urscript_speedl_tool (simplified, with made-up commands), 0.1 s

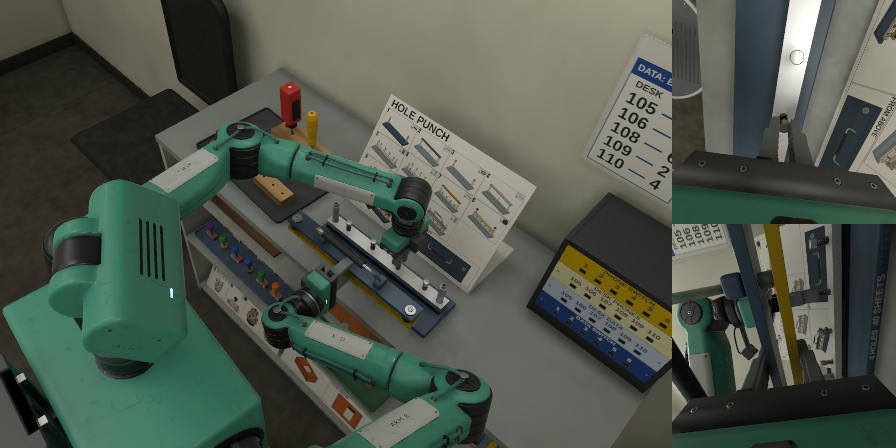R 70 1011 710, 69 1 73, -1 100 0, 33. L 184 1073 770, 0 100 0, 70 0 71, 12. Base. Camera 1151, 3 78 63, 100 -3 0

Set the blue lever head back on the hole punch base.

right: speedl(in_tool([0.000, 0.000, 0.000, 0.00, 0.00, 0.00]), a=5)
right: rq_move(255)
left: speedl(in_tool([0.000, 0.000, 0.000, 0.01, -0.02, 0.00]), a=5)
left: rq_move(180)
set_base([0.000, 0.000, 0.00])
